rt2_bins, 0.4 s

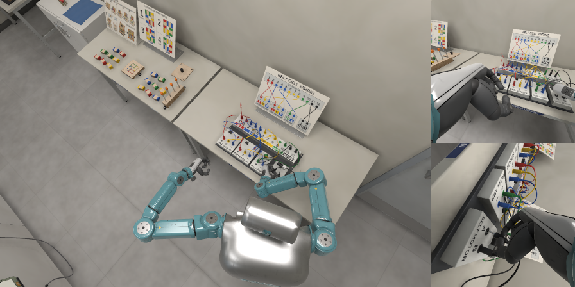R 462 -43 894, 41 -68 -61, 85 52 -1, 2, tips 19 33 107, 19 55 108, 7 45 62. L 376 323 1061, 7 -70 -71, -100 -9 0, 9, tips 18 -30 106, 18 -64 108, 6 -43 74. Base. Camera -11 54 2387, 37 18 -91, 16 -98 -13

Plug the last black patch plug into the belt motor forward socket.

0 128 131 134 81 107 157 255 128 128 128 128 128 128 128 128 128 128 128 128 128 128 128 232 128 128 128 128 128 128 128 128 128 128 128 128
